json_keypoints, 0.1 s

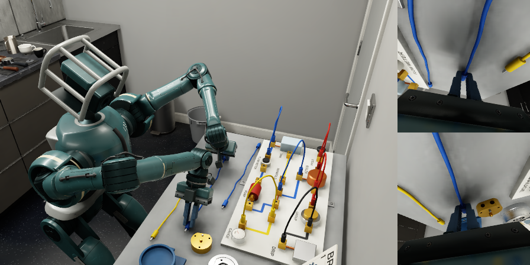R 437 -108 25, 0 -53 -85, 100 -4 3, 12. L 438 261 25, 1 52 -85, -100 -3 -2, 12. Base. Camera 749 -781 844, -32 78 -54, 93 37 -2
{"right": {"points": [436.4, -45.3, 127.6, 420.9, -107.7, 25.0, 453.0, -109.0, 25.9]}, "left": {"points": [437.3, 198.3, 127.1, 422.1, 260.8, 24.6, 454.3, 261.7, 25.4]}, "base": [0.0, 0.0, 0.000]}

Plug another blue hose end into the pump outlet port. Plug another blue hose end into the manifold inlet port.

{"right": {"points": [433.9, -55.7, 154.9, 427.1, -107.0, 46.2, 447.3, -109.2, 47.9]}, "left": {"points": [436.2, 207.0, 155.4, 429.0, 258.6, 46.8, 449.3, 260.5, 48.3]}, "base": [-0.1, 0.2, 0.000]}
